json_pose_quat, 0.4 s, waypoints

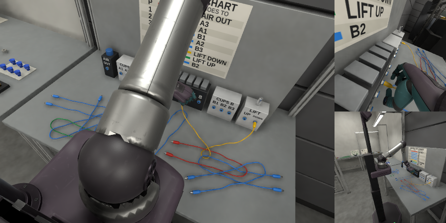R 586 45 944, 32 1 -95, 3 -100 0, 15, tips 17 26 106, 17 68 108, 7 44 70, -10 41 61, -22 39 55. Base. Camera -37 -107 1584, 61 22 -76, 42 -91 7
{"arm": {"position": [0.586, 0.045, 0.944], "rotation": [0.004, -0.986, -0.016, -0.163], "gripper": 0.015, "thumb": [0.017, 0.026, 0.106], "index": [0.017, 0.068, 0.108], "middle": [0.007, 0.044, 0.070], "ring": [-0.010, 0.041, 0.061], "little": [-0.022, 0.039, 0.055]}, "base": [0.000, 0.000, 0.000]}

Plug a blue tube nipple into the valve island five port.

{"arm": {"position": [0.542, -0.030, 0.979], "rotation": [-0.013, -0.982, 0.081, -0.169], "middle": [0.007, 0.044, 0.074], "ring": [-0.010, 0.041, 0.065], "little": [-0.022, 0.039, 0.058]}}
